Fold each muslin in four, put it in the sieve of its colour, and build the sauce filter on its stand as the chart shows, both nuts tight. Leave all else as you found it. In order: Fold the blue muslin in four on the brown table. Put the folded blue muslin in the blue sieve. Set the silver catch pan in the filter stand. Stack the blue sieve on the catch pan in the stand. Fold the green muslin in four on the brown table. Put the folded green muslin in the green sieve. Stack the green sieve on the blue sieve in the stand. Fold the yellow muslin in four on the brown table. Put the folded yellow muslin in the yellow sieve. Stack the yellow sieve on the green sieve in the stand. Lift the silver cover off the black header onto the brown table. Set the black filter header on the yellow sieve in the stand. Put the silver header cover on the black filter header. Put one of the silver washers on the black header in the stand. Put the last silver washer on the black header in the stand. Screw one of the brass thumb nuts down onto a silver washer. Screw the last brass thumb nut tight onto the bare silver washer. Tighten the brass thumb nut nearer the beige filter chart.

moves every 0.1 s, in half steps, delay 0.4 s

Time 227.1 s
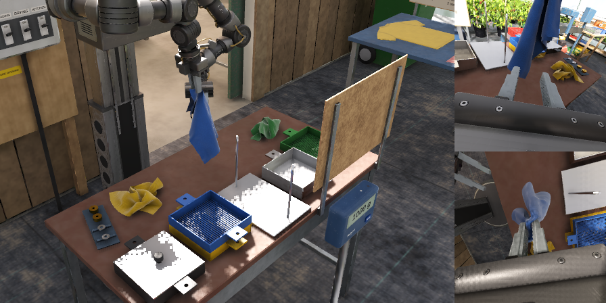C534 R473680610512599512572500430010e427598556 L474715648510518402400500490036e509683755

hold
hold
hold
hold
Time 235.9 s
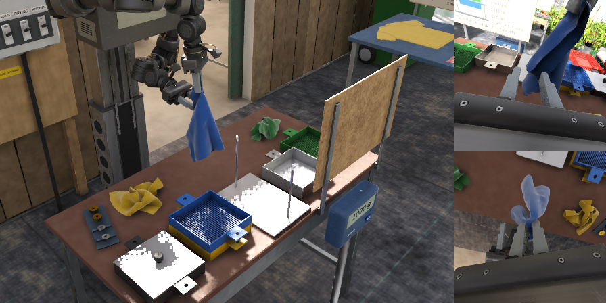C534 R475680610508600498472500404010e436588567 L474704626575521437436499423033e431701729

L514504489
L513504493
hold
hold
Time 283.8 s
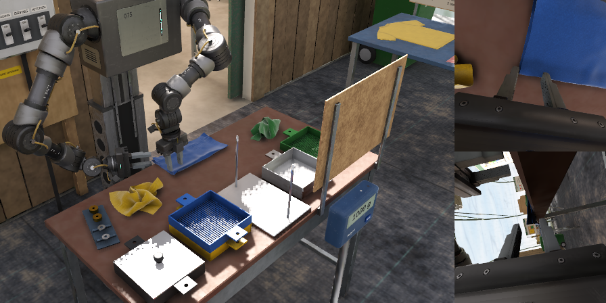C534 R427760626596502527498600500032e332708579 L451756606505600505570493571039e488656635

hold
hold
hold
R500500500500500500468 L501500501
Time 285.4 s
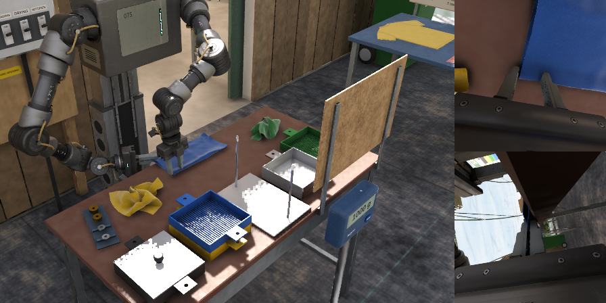C534 R433760628596501527498600501003e336710581 L452760606505600505570493571039e488661636

hold
L500504500
hold
L499506501
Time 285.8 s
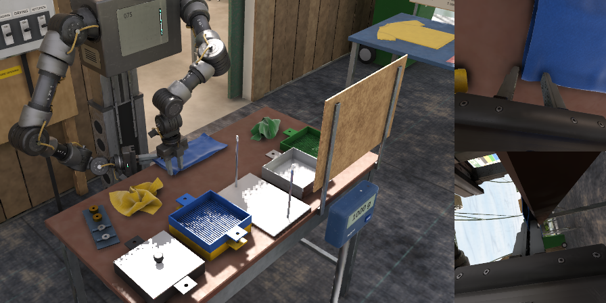C534 R433760628596501527498600501003e336710581 L452761606505600505570493571039e488661636

hold
hold
hold
hold
Le507512507
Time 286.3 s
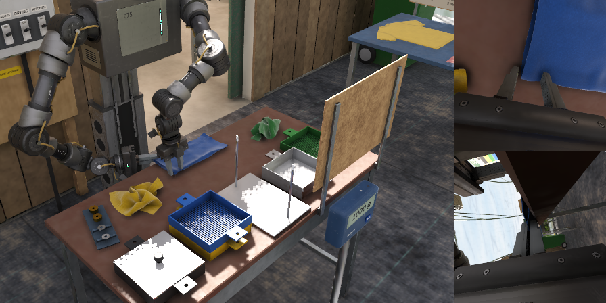C534 R433760628596501527498600501003e336710581 L452761606506600505570492571039e487661636

Le511528514
Le511544520
Le511550523
Le504544518
L503506500504500499500
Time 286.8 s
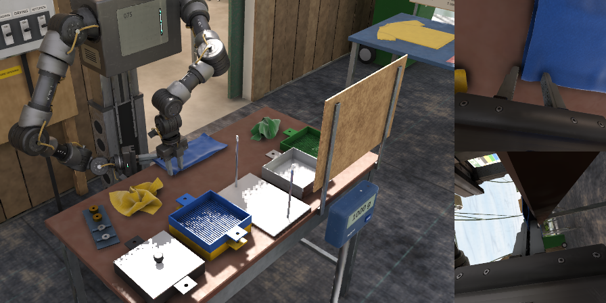C534 R433760628596501527498600501003e336710581 L452761606506600505570492571039e487662636

L503508500507500496500
L500508500509498494500
R500500500 L500508500506498494500
hold
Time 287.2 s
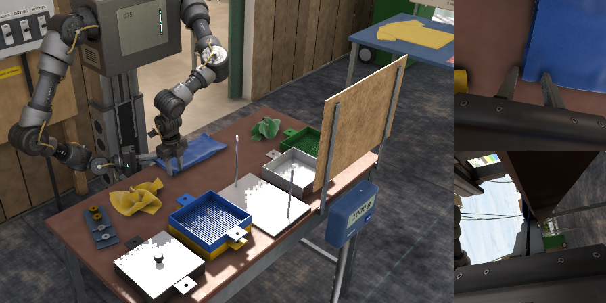C534 R433760628596501527498600501003e336710581 L451761606506600505570492571039e488669639

L501500501501500499497
hold
L500502500
hold
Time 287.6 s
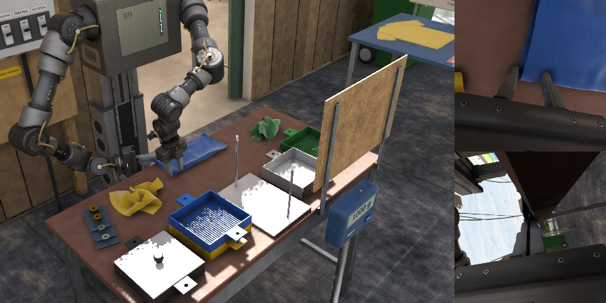C534 R433760628596501527498600501003e336710581 L452762606509599511569486571039e483670638

L500502500500500500503
hold
hold
L499502499499500501497
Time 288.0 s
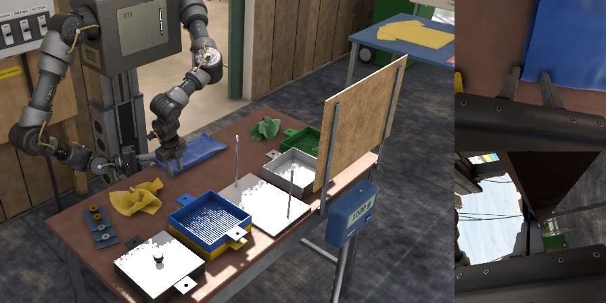C534 R433760628596501527498600501003e336710581 L452762606510599511569485571035e483670638

L499504499497500503500
hold
L500504500496500504500
L500504500
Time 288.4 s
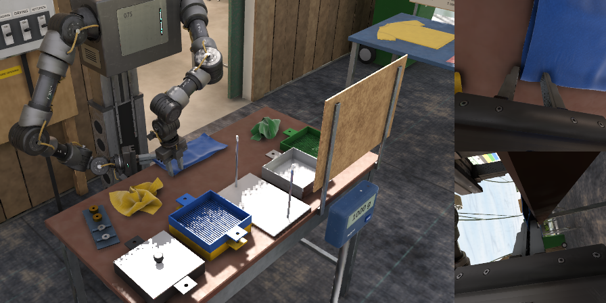C534 R433760628596501527498600501003e336710581 L452762606510599511569485571038e483670638

L500506500
L500504500500500500497
L500506500
hold
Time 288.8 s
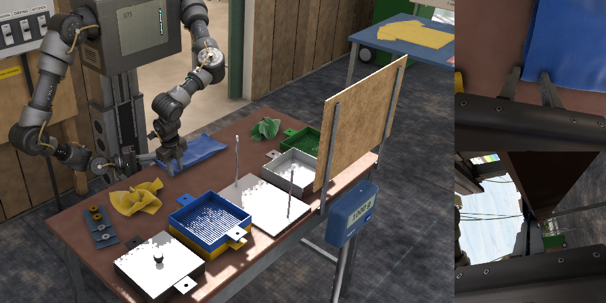C534 R433760628596501527498600501003e336710581 L452762606508599509569489571034e485670638

hold
L501506501500500500497
hold
hold
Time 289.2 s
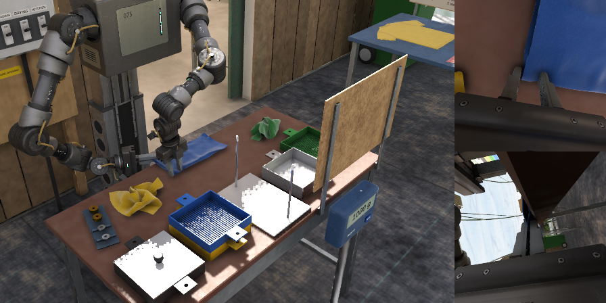C534 R433760628596501527498600501003e336710581 L452762606507599508569489571031e486670639

hold
L503506503503500500496
hold
hold
hold
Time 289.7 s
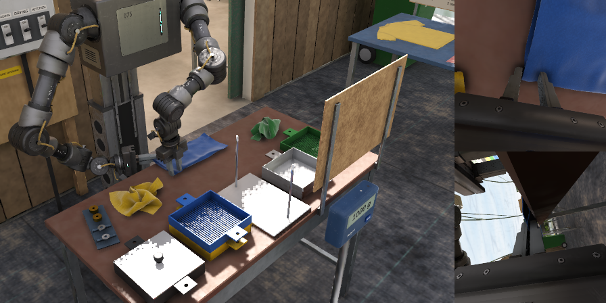C534 R433760628596501527498600501003e336710581 L451762606507599507569490571028e486670639

L503506503501500499496
hold
hold
hold
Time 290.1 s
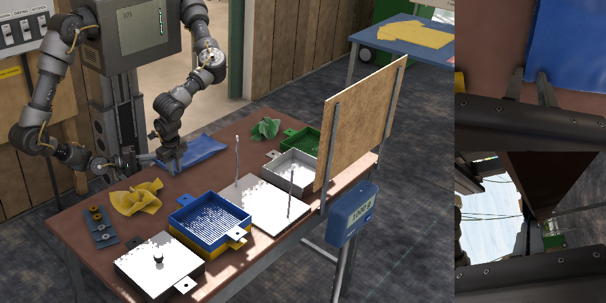C534 R433760628596501527498600501003e336710581 L451762606507599508569490571024e486670639

L503506503500500500495
hold
hold
hold
L503504503501500499496
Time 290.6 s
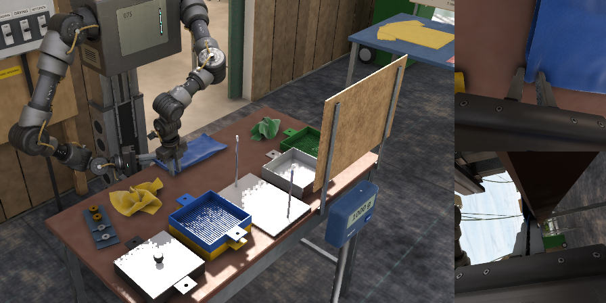C534 R433760628596501527498600501003e336710581 L451762606507599508569490571021e486670639

L503506503
hold
hold
L504506501503500500497
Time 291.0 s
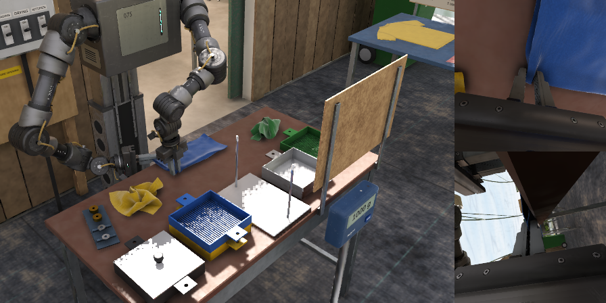C534 R433760628596501527498600501003e336710581 L451762606507600507569490571016e486670639

L503506503503500500497
L503506503501500499494
L503506503501500499495
hold
hold
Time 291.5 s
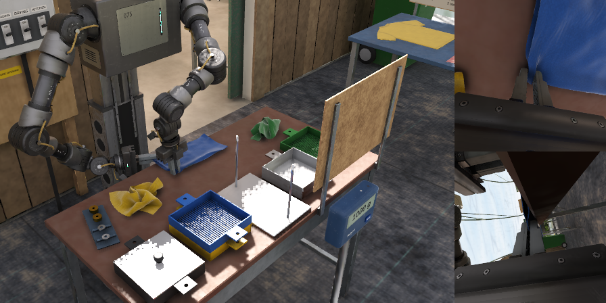C534 R433760628596501527498600501003e336710581 L451762606507599508569490571012e486670639

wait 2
R501496501497500503500 L506500503
R503490500494500503500 L507494504500500500500e511492500
R504484501493500504500 L508484506499498501500e520480497
R504478501491500506500 L508476509e521474496
